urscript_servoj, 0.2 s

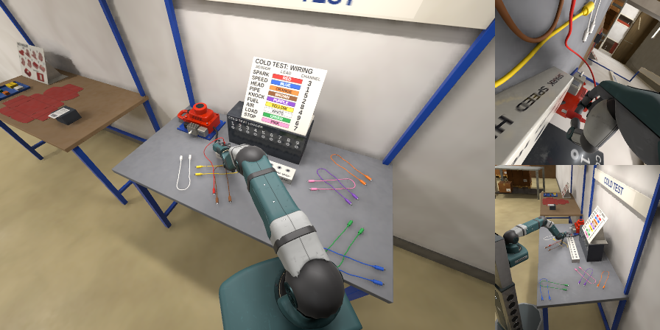R joints -7 80 63 -41 -78, 866 64 84, 82 -50 -28, 53 85 4, 2, tips 17 34 107, 19 57 108, 6 45 63. Torso joints 747. Base. Head -15 49. Camera 16 153 856, 64 -17 -75, -26 -97 0
servoj([-0.1160, 1.3907, 1.1050, -0.7222, -1.3688])
rq_move(250)
set_thumb([0.017, 0.034, 0.107])
set_index([0.019, 0.057, 0.108])
set_middle([0.006, 0.045, 0.063])
set_torso([0.747])
set_base([0.000, 0.000, 0.0000])
set_head([-0.2591, 0.8538])

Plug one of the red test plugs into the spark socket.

servoj([-0.1166, 1.4018, 1.0977, -0.7459, -1.3536])
rq_move(255)
set_thumb([0.018, 0.042, 0.102])
set_index([0.020, 0.048, 0.104])
set_middle([0.006, 0.045, 0.062])
set_base([0.000, 0.000, 0.0002])
set_head([-0.2598, 0.8549])
